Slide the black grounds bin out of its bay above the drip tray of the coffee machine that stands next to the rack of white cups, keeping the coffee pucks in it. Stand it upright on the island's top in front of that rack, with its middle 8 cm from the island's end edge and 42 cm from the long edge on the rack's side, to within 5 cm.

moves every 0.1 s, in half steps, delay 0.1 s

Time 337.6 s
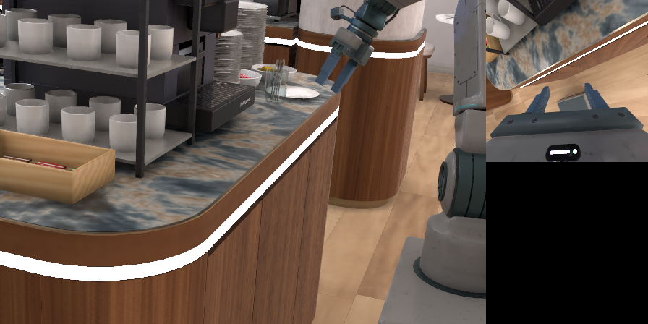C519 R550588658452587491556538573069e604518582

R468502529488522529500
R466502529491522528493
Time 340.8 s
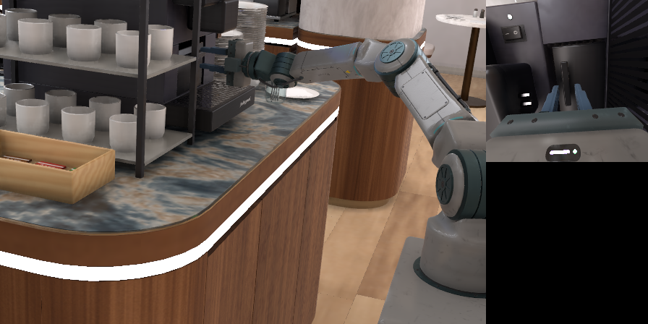C519 R476584712411501545500600500030e584568618

R472496514
R487498508
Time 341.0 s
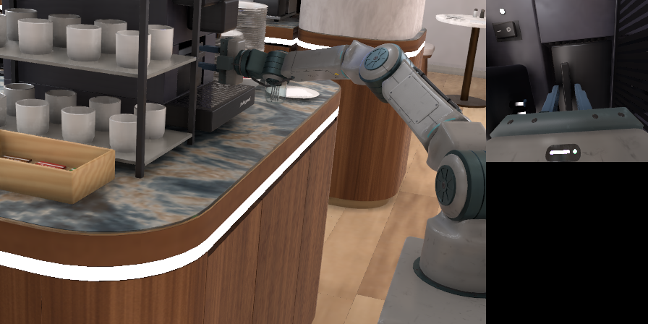C519 R472584714410501545500600500030e577571618

hold
hold
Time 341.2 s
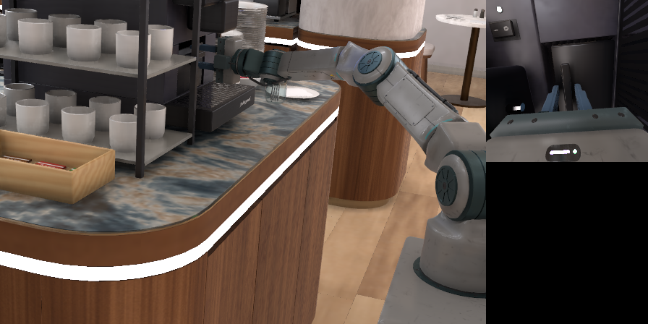C519 R470584714411500545500600500030e574573617

R500500500502500501470
R500500500
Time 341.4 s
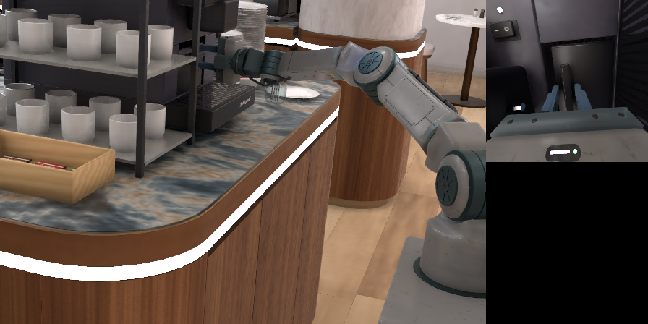C519 R471584714411500545500600500030e574573617

hold
hold
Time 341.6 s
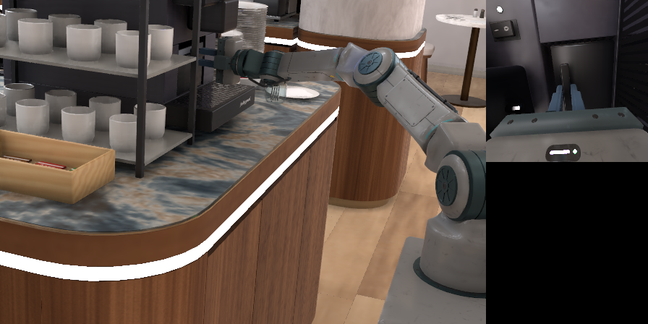C519 R471584714411500545500600500014e574573618

R504498498
R514498495
R529496492
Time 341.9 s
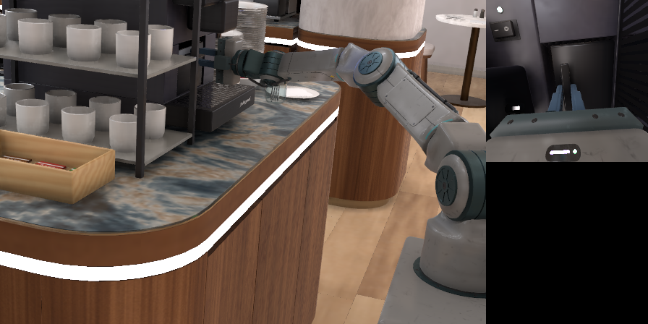C519 R471584714411500545500600500014e575573618

R548494483
R561492479
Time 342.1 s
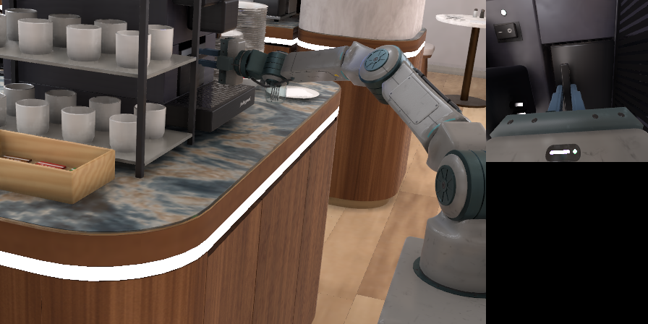C519 R473584713411500545500600500015e579571618

R575492474500500503500
R582494471
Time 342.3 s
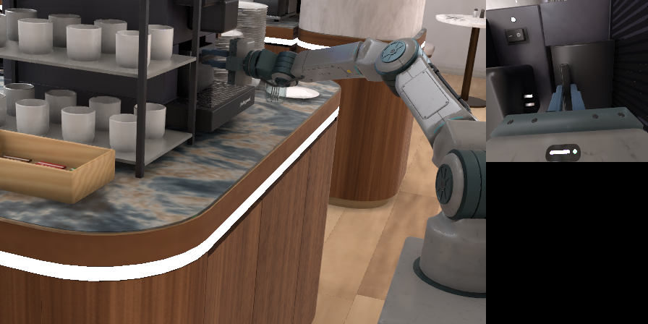C519 R480584711411500545500600500015e587566618

R584492471
R583490470
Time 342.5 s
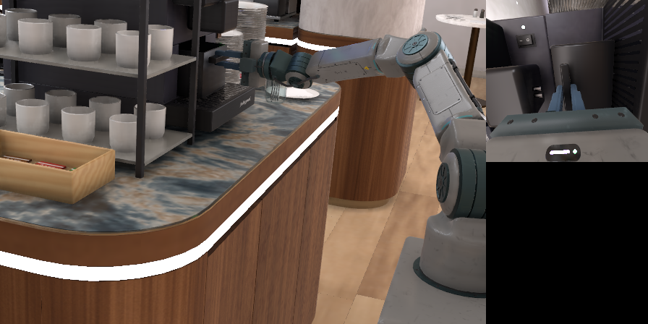C519 R489584708411500545500600500015e598563618

R583490470
R583490473
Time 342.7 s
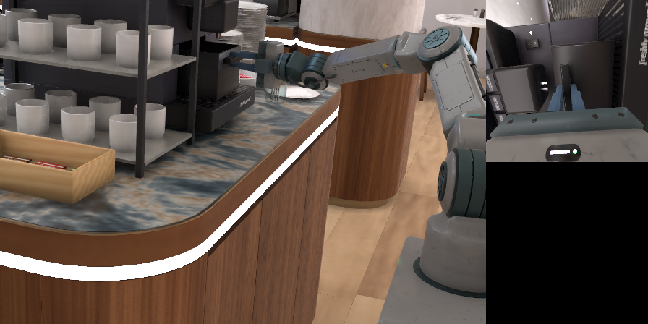C519 R498583705411500545500600500015e607559616

R579492475
R571492476
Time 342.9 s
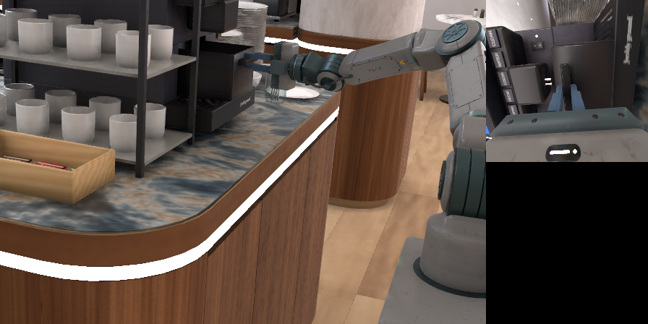C519 R507583702411500545500600500015e615555614

R554494481
R538494486
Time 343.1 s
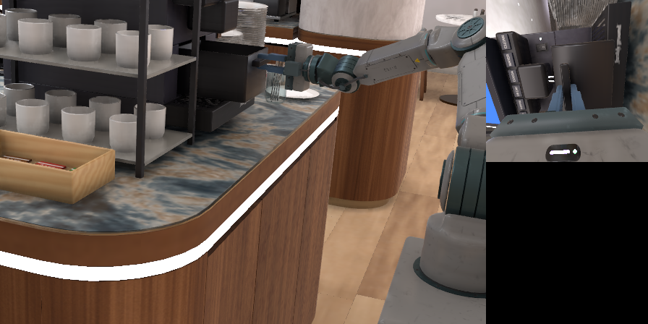C519 R515582699411500545500600500015e621552611

R520496493
hold
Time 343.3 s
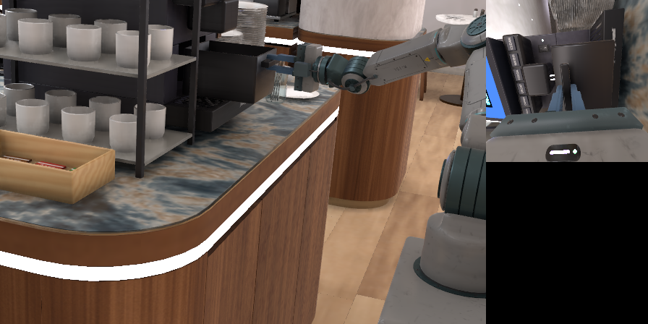C519 R519582698411500545500600500015e624550609

hold
R499498502501500506500
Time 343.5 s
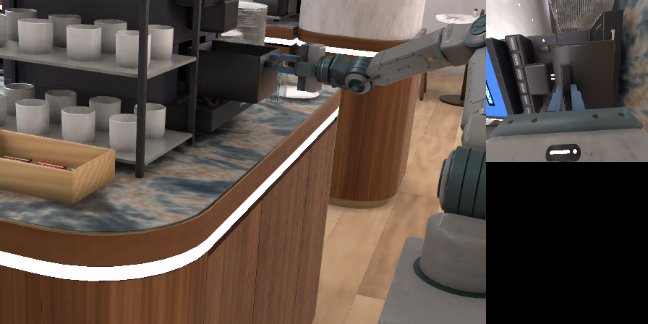C519 R520582697411500545500600500015e625550608

hold
hold
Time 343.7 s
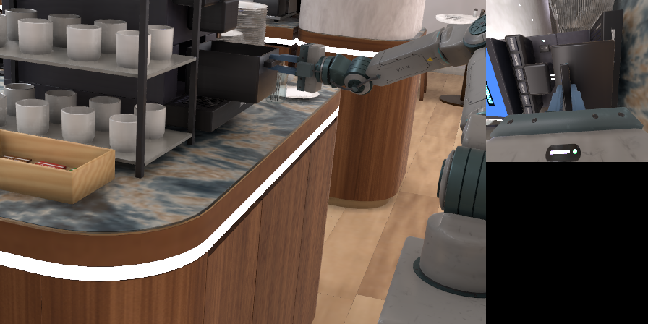C519 R520582697411499545499600500015e625550609

hold
R500496497
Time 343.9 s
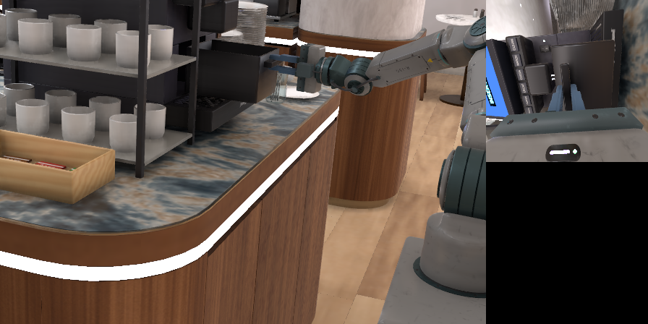C519 R520582698411499545499600500015e625551609

R508496499502496501500
R522496497503488502500
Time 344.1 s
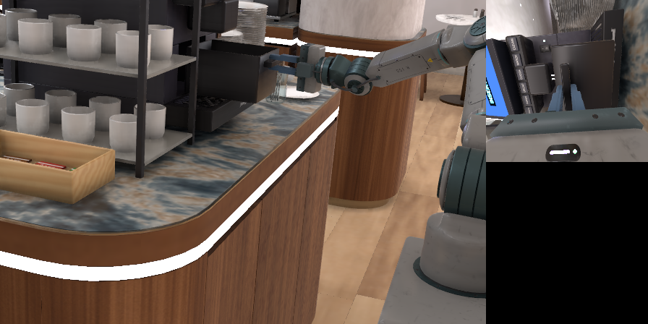C519 R520582697411499545499600500015e625551609

R541494496502478504500
R556494492500470503500
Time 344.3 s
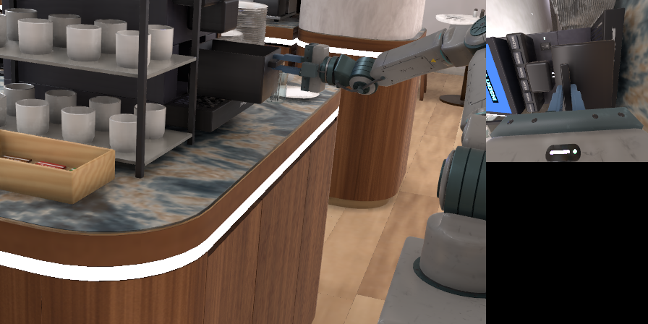C519 R523582697408499539499600501015e625550608

R560494483500464503500
R559496475500462503500
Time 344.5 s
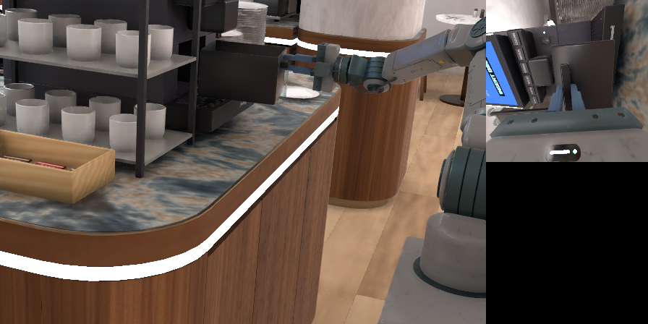C519 R530581696404499527499600500015e626551608

R553498467502462501500
R543498460502462501500
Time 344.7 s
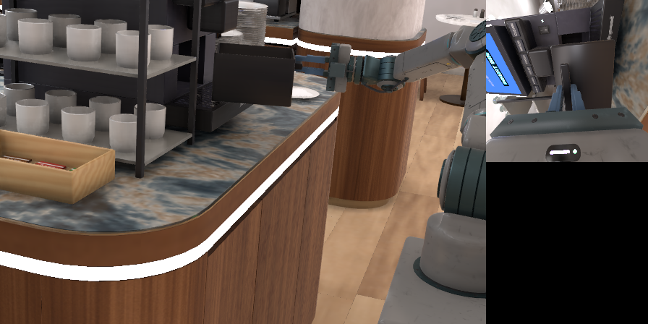C519 R536581693401499512499600500015e627552609

R529498452502462504500
R517498445501462506500
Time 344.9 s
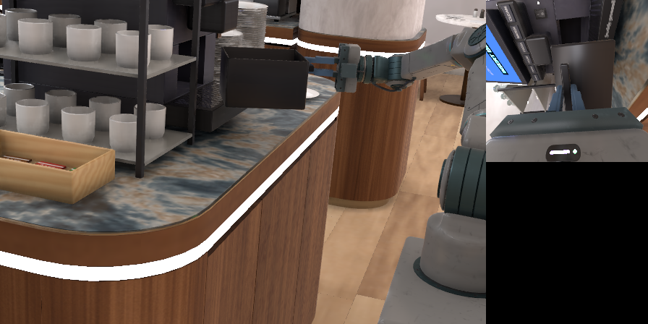C519 R540581688400500497500600500015e627554610

R501496438499462504500
R488496433500462503500
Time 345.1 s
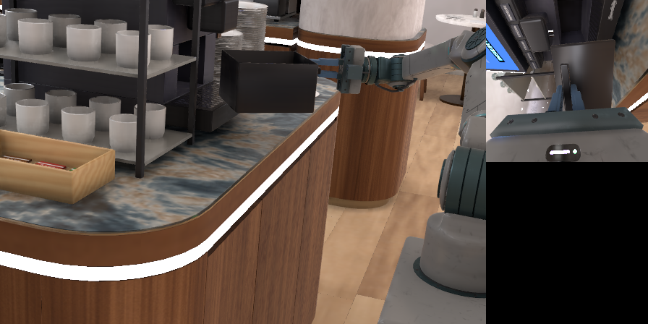C519 R542582682402499482499600500015e626557612

R472496431500462503500
R459496429499462504500
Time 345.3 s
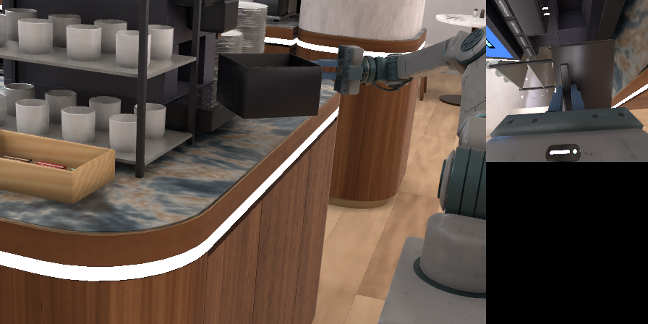C519 R540581674405500468500600500015e624558613

R447498427499462504500
R437502427500462503500
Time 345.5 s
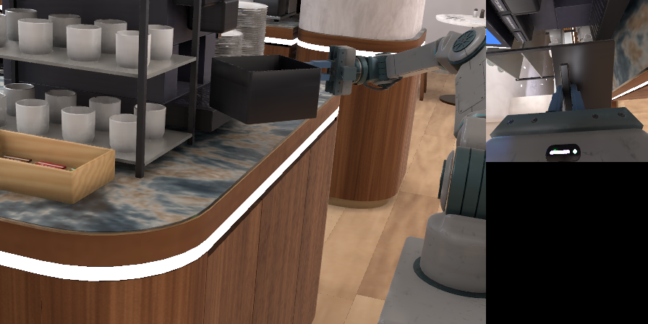C519 R535581667411499455499600500015e620559614

R426506429500462503500
R418514433498462503500
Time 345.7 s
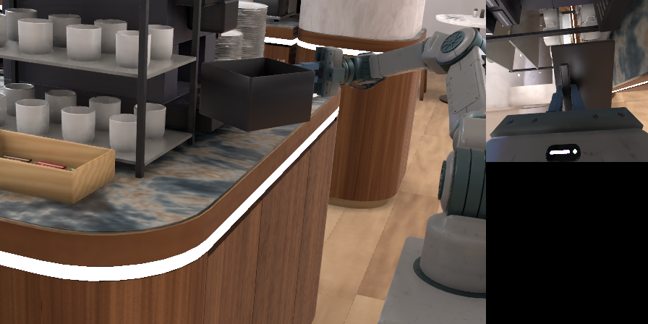C519 R528582659418500442500600500015e615560616

R413524439498462503500
R411536445499464502500
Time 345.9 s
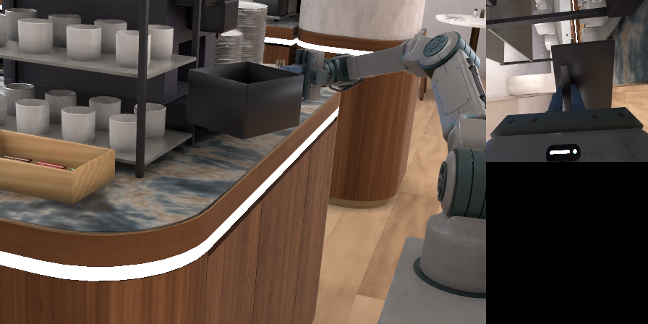C519 R519584652428499431499600500015e607563618

R413546452499466502500
R421558458496470502500
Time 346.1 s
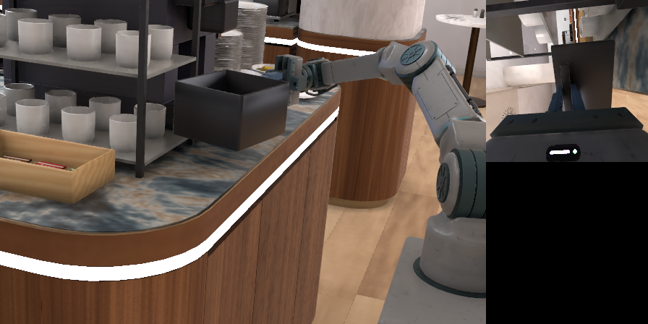C519 R510588646438500421500600500015e596568620

R437564470496476502500
R460560483499486502500
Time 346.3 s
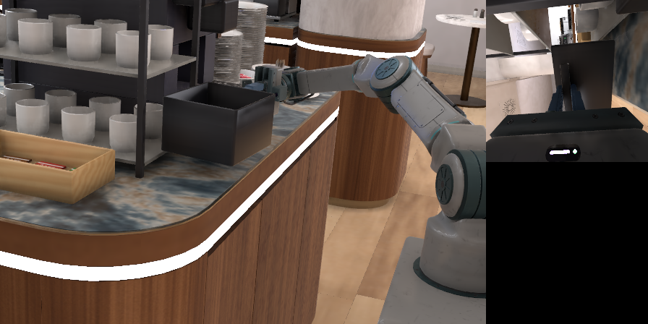C519 R502595642447499415499600499015e584577621

R482548491499494502500
R495532496497498500500
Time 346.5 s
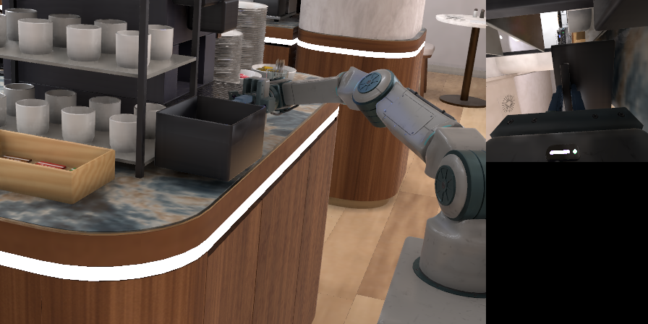C519 R498602641451500413499600500015e576585621

R500518497
R500506500
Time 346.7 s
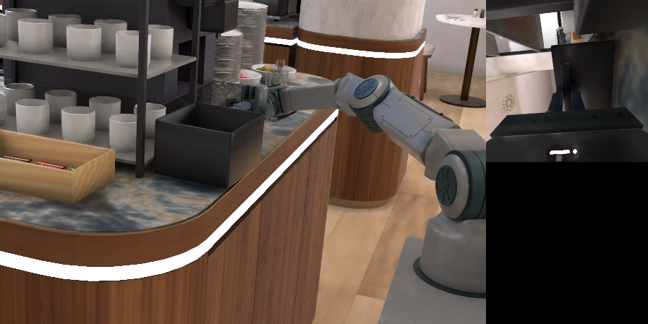C519 R498605641452499413500600500015e574588620

hold
hold
